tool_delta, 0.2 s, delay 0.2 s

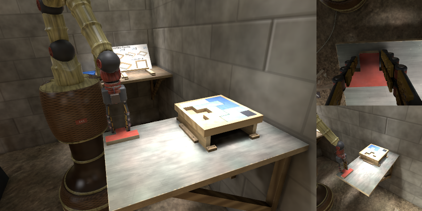R -191 377 666, 0 100 0, 95 0 32, 53. Camera 411, -2 40 92, 100 6 0

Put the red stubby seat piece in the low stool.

R499500500500500499480
